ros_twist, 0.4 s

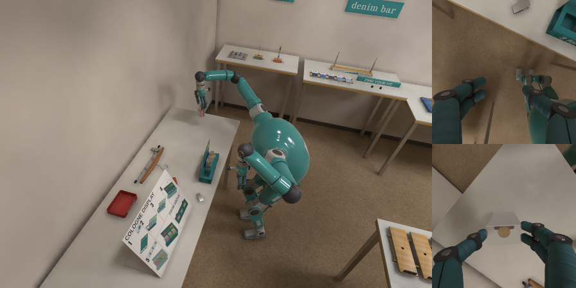R 487 -390 188, -4 -1 -100, -45 89 1, 53, tips 0 -36 145, 12 35 147, -12 35 147. L 312 369 201, 0 -1 -100, -1 -100 1, 61, tips 0 40 146, 12 -38 147, -12 -38 147. Base. Camera 581 1285 1307, -10 -74 -67, -99 9 6

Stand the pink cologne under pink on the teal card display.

right_twist: {linear: {x: -0.017, y: 0.224, z: 0.076}, angular: {x: -0.01, y: 0.09, z: 1.02}}
right_gripper: {position: 0.039}
right_thumb: {thumb_x: 0.000, thumb_y: 0.000, thumb_z: 0.000}
right_index: {index_x: 0.000, index_y: 0.000, index_z: 0.000}
right_middle: {middle_x: 0.000, middle_y: 0.000, middle_z: 0.000}
left_twist: {linear: {x: -0.049, y: 0.135, z: -0.015}, angular: {x: -0.02, y: 0.00, z: 0.35}}
left_gripper: {position: 0.062}
left_thumb: {thumb_x: 0.000, thumb_y: 0.000, thumb_z: 0.000}
left_index: {index_x: 0.000, index_y: 0.000, index_z: 0.000}
left_middle: {middle_x: 0.000, middle_y: 0.000, middle_z: 0.000}
cmd_vel: {linear: {x: 0.000, y: 0.000}, angular: {z: 0.000}}
